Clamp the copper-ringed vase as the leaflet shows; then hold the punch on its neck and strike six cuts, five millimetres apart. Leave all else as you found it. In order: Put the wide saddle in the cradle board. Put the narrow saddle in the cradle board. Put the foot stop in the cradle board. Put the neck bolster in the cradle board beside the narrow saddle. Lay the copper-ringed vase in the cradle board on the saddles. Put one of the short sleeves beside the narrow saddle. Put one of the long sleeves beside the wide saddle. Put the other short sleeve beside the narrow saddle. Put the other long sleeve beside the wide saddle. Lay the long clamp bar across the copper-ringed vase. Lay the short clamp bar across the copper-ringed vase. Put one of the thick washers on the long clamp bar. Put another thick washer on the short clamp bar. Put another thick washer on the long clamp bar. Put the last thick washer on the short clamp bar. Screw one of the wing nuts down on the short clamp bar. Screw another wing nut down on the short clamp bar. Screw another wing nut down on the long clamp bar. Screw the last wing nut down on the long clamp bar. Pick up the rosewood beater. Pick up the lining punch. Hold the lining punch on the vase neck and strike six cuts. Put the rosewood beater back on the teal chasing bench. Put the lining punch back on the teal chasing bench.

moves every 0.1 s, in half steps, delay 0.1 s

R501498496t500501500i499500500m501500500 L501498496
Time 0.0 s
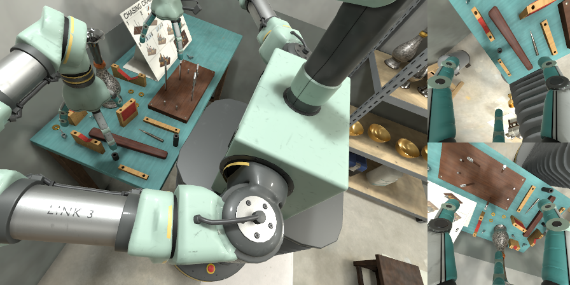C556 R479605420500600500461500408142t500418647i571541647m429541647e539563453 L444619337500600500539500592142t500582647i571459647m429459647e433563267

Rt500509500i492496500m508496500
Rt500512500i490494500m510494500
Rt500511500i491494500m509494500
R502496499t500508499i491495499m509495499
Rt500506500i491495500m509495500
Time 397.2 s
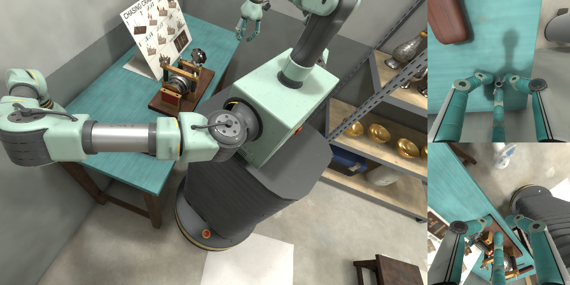C556 R557621479500600500510500400028t500478647i519511647m481511647e624581484 L392675360500600500510500401022t500519646i516490646m484491647e432592306

Lt500495500i496503500m505503500
Lt500495500i499500500m505503500
Lt500495500m501500500
Lt500498499i496502498m504502498
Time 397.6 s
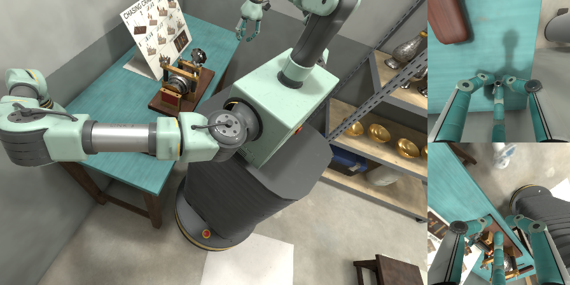C556 R557621479500600500510500400028t500478647i519511647m481511647e624581484 L392675360500600500510500401014t500514647i514492647m488493648e432592306

Lt500495497i490506495m509505495
Lt500491495i485510492m514508492
Lt500489494i484510491m515508491
hold
Li486509492
Lt500490495
hold
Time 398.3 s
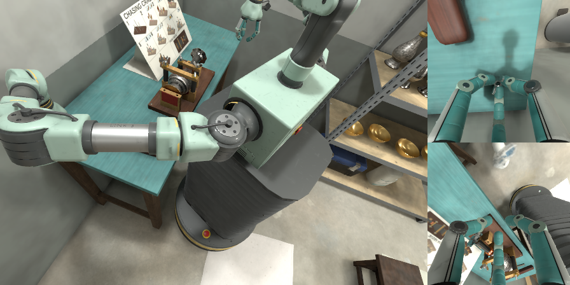C556 R557621479500600500510500400028t500478647i519511647m481511647e624581484 L392675360500600500510500401011t500512646i513492647m489494647e432592306

hold
L502494499
L502490499
L501484498
L500480500
L502466501
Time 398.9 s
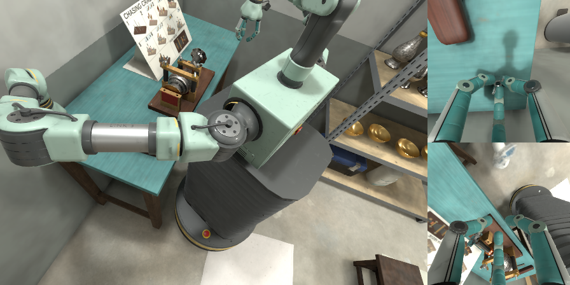C556 R557621479500600500510500400028t500478647i519511647m481511647e624581484 L392674360500600500510500401011t500512646i513492647m489494647e432592306

L508452502500502500500e502474501
L529440514500508500500m515506492e502466499
L557438528500514500500e505460495
L585442544500522500500
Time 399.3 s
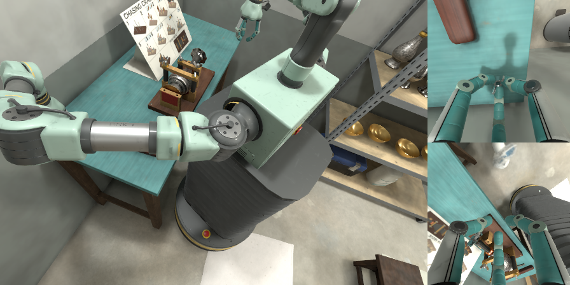C556 R557621479500600500510500400028t500478647i519511647m481511647e625580484 L393668361500600500509500400011t500512646i513492647m489494647e432588305

L604450551500526500500
L611454555500528500500
L615456558500528500500
L613456558500528500500
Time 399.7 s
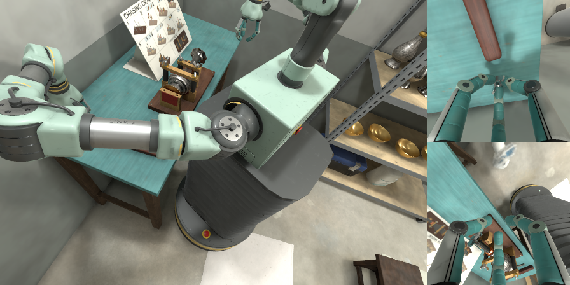C556 R557621479500600500510500400028t500478647i519511647m481511647e625581484 L409659369500600500496500400011t500512646i513493647m490494646e433582304

L615456558501530498500
L613456556501530498500e501468550
L613458556501528498500e502466554
L613456558501528498500e503464563
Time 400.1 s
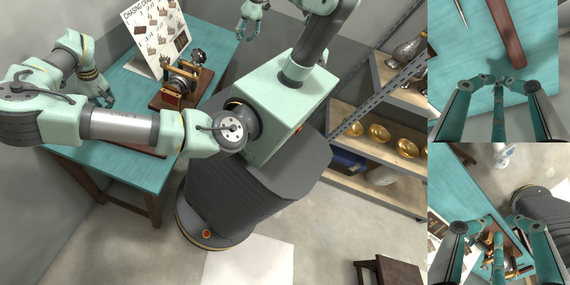C556 R557621479500600500510500400028t500478647i519511647m481511647e624580484 L427652379500600500479500402011t500512646i513493647m490494646e433578310

L615458558501528498500
L613456558500530500500
L613458556500528500500
L613456556501528498500
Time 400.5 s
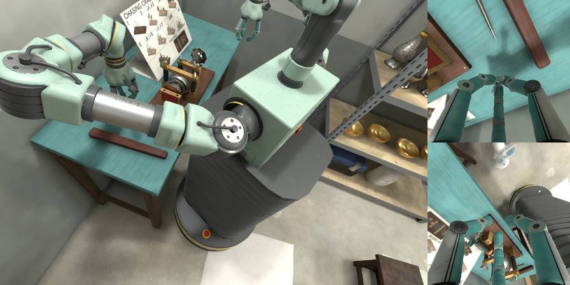C556 R557621479500600500510500400028t500478647i519511647m481511647e624580484 L446645389500600500463500407011t500512646i513493647m490494646e434572321

L613458556501528498500
L613456556502530499500
L613458556502530499500e534464596
L613458556501528498500
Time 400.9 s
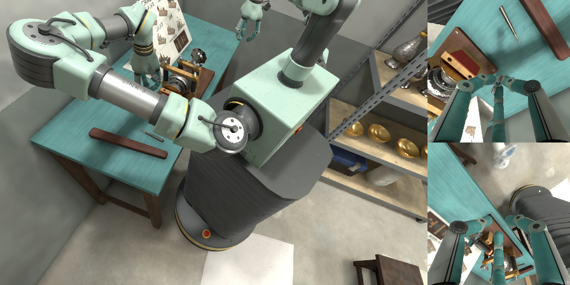C556 R557621479500600500510500400028t500478647i519511647m481511647e624580484 L465638399500600500448500415011t500512646i513493647m490494646e437566335

L613458556501528498500
L613456556500528500500
L611456555502528501500
L607458554502528499500
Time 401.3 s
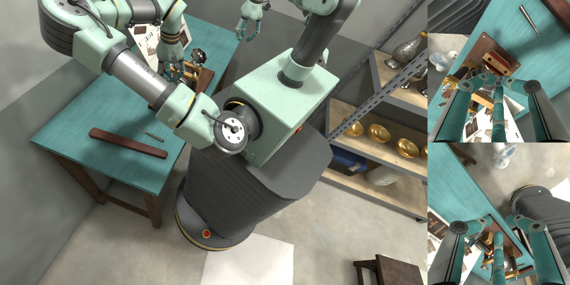C556 R557621479500600500510500400028t500478647i519511647m481511647e624581484 L485631409500600500434500425011t500512646i513493647m490494646e444560352

L599464548501526498500
L575482537501520498500
L550502522500512500500
L524510511
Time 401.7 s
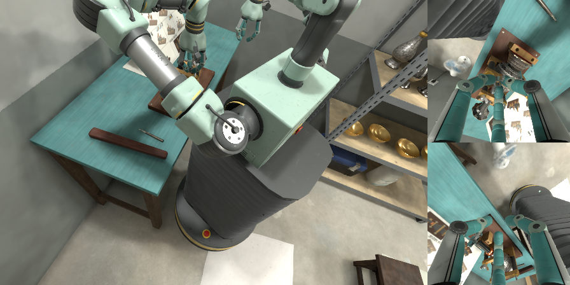C556 R557621479500600500510500400028t500478647i519511647m481511647e624580484 L502626417500600500424500435011t500512646i513493647m490494646e454556366

hold
L501500498501502498500
hold
hold
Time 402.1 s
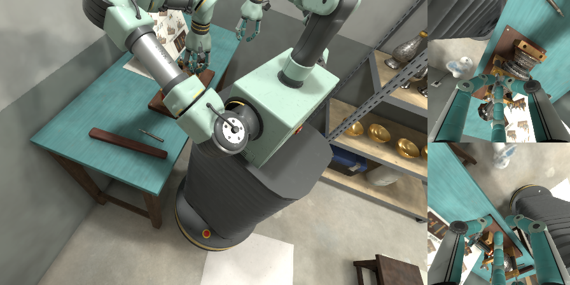C556 R557621479500600500510500400028t500478647i519511647m481511647e624580484 L505627419500600501422501437011t500512646i513493647m490494646e456557369

hold
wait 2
L499498496
L497498495
hold
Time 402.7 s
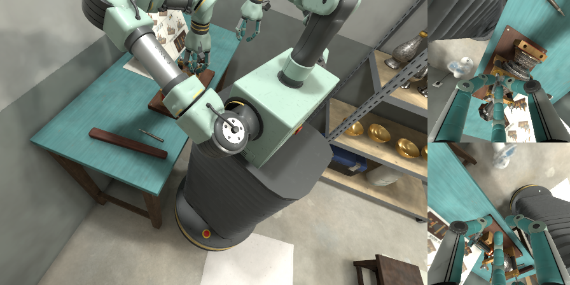C556 R557621479500600500510500400028t500478647i519511647m481511647e624580484 L505627419501600500422501438011t500512646i513493647m490494646e455557369

Lt501490495i485508491m514506492
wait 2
L502502499501500498500
L504506499499500496500
L504510501
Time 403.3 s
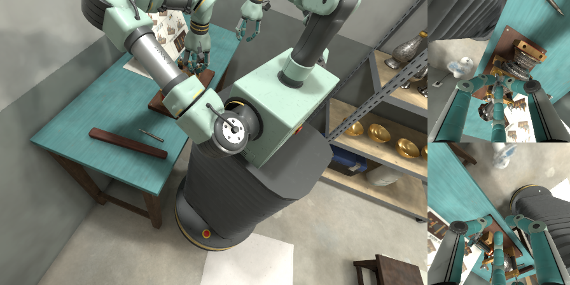C556 R557621479500600500510500400028t500478647i519511647m481511647e624580484 L504627419501600500422501438011t500512646i513492647m490494646e455557369

L502512499
L501516498
L501518496
L501514496
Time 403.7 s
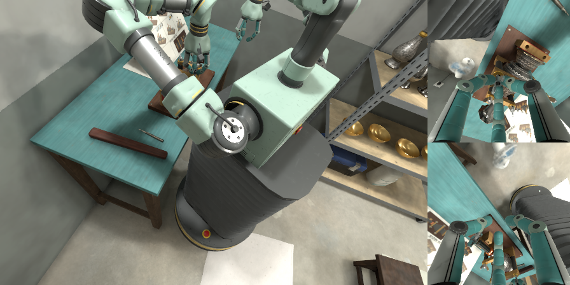C556 R557621479500600500510500400028t500478647i519511647m481511647e624580484 L505630419503600500422502438011t500512646i513492647m490494646e455559370

hold
hold
hold
L501498496500528500500t501488494i482511489m517508491
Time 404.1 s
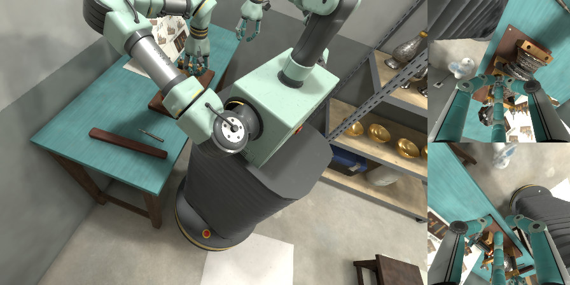C556 R557621479500600500510500400028t500478647i519511647m481511647e624580484 L505631419503600500422502438011t500512646i513492646m490494646e454560370

L501498496501558502500t501488493i481512488m517508490
L501498496501598502500t501488493m518508489
L503498497501624502500t501488493
L503498497501640502500t501488494i482513488m520506489
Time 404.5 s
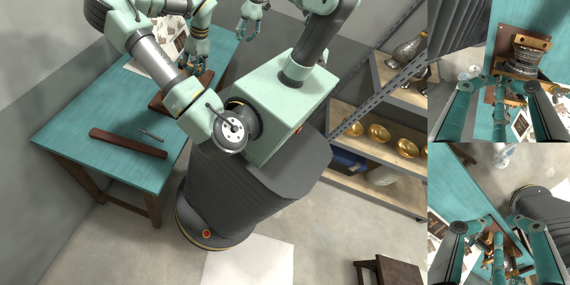C556 R557621479500600500510500400028t500478647i519511647m481511647e624580484 L505631419502600500405502469010t500511646i512491646m488496647e455559370

L504498495501646502500
L504498495501648502500t501488494i483514488m521503489
L502498494502650501500
L502498494502650501500
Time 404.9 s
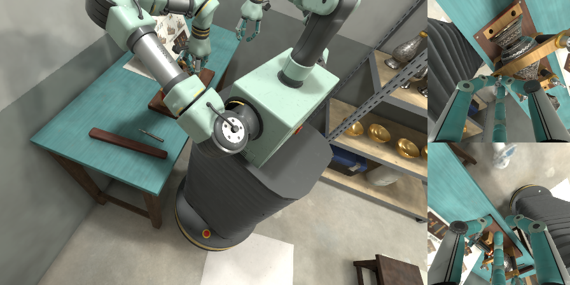C556 R557621479500600500510500400028t500478647i519511647m481511647e624580484 L505632420500600499414500551010t500512646i511492646m488497647e456558371

L502498494502650501500
L500498494502648501500
L500498494500648500500i483515488m521502490
L500498494500648500500
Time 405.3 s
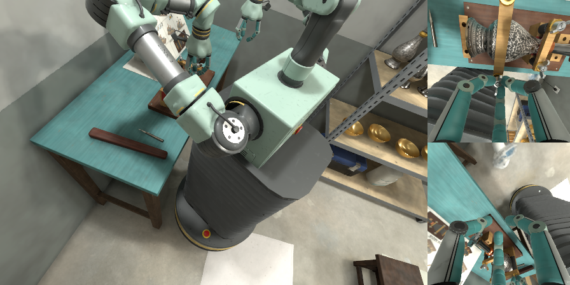C556 R557621479500600500510500400028t500478647i519511647m481511647e624580484 L506632420500600500483500599010t500512646i511492646m488497646e457557371

L500498494500650500500m522501490
L497498495500650500500
L497498495500648500500i484513488m521501489
L497498495500648500500
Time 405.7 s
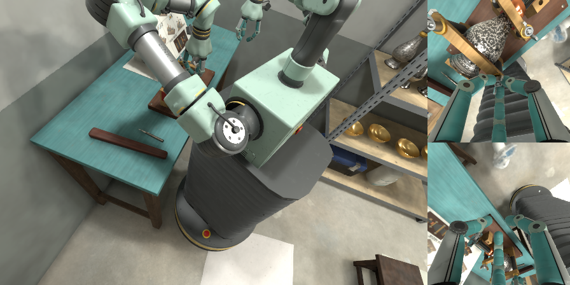C556 R557621479500600500510500400028t500478647i519511647m481511647e624580484 L506632419500600500564500577010t500512646i513494646m489495647e457556371

L497498497502648501500i482512488m521503489
L497498497502650501500
L498498499502648501500
L498498499500648500500i481509488
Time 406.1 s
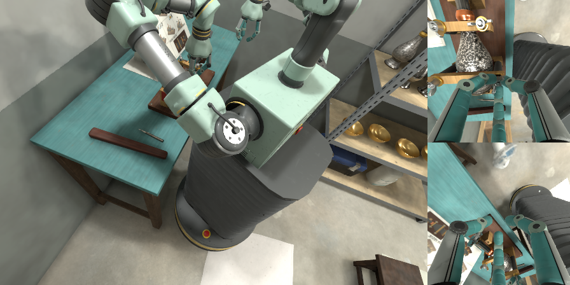C556 R557621479500600500510500400028t500478647i519511647m481511647e624580484 L506632419500600500600500501010t500512646i514495646m490494647e457555370

L498498499500648500500
L498498499500650500500
L500498500502650501500
L500498500502650501500t501488494i481509489m520505489
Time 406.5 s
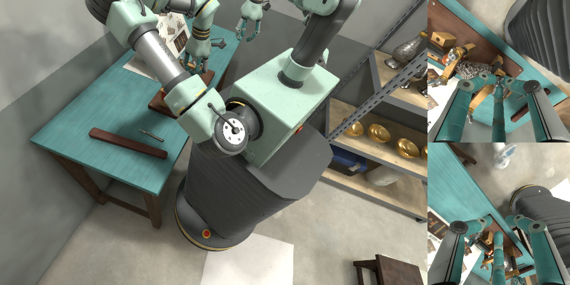C556 R557621479500600500510500400028t500478647i519511647m481511647e624580484 L505632419500600500566500425010t500512646i514495646m490494647e458555370

L500498500502642501500
L502498501500600500500
L502498499500554500500
Lt501489494i481508489
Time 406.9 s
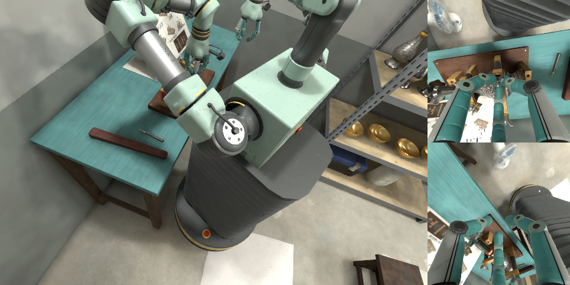C556 R557621479500600500510500400028t500478647i519511647m481511647e624580484 L505632419500600500499500400010t500512646i513494646m489494647e458554370

hold
hold
L502492499t501491496i485506493m515505492
L502484499t500497499i495502498m506502498
L502468499t500501500i501500500m499500500
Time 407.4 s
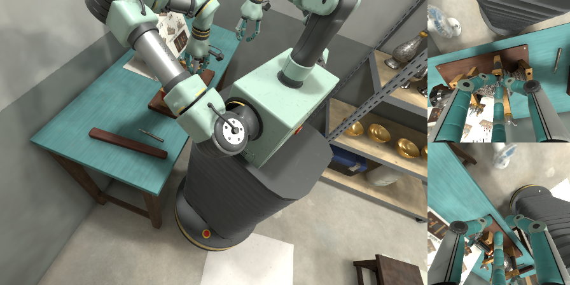C556 R557621479500600500510500400028t500478647i519511647m481511647e624581484 L505632419500600500495500400010t500512646i513494646m489494647e458554370

L502454499t500502500i502499500m499499500
L502458499502486501500t500503499i503498499m498498499
L502474499500466500500t500504500i504497500m497497500e506484493
L501490498500426500500t500507500i505497500m493495499e504492499
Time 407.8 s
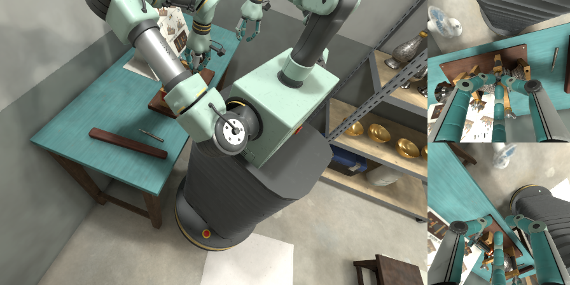C556 R557621479500600500510500400028t500478647i519511647m481511647e624580484 L505626419500600500496500400014t500514646i515493646m487493647e459551369

L499496498501390498500i503497501m494496500e502496501
L499498498500362500500
L499498496500352500500t500502500
L501498496500350500500
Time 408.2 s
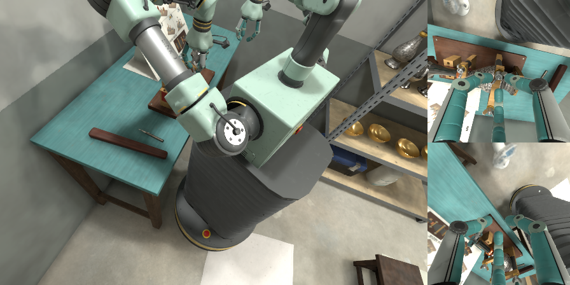C556 R557621479500600500510500400028t500478647i519511647m481511647e624580484 L506625419500600500548500412027t500521646i519490647m481489647e460550368

L501498496502350501500
L501498496502350501500
L499498498502350501500
L499498498500348500500
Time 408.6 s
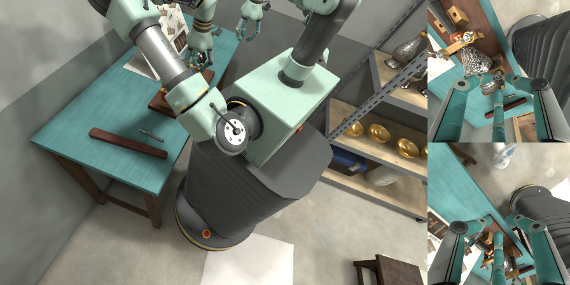C556 R557621479500600500510500400028t500478647i519511647m481511647e624580484 L506625419500600500598500480028t500522646i519489647m481489647e460549368

L499498498500348500500e504496499
L501498496500348500500
L501498496500350500500
L501496496502350501500
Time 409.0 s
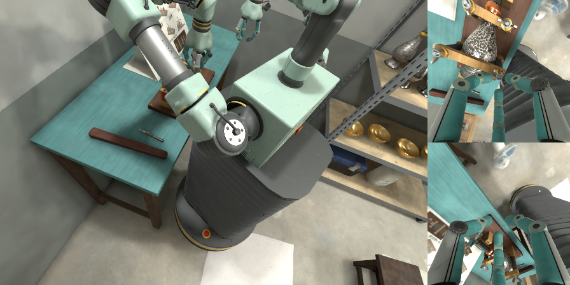C556 R557621479500600500510500400028t500478647i519511647m481511647e624581484 L505625419500600500578500563028t500522646i519489647m481489647e460549368

L501496496502350501500
L501498496500348500500
L501498498500348500500
L501498498500348500500
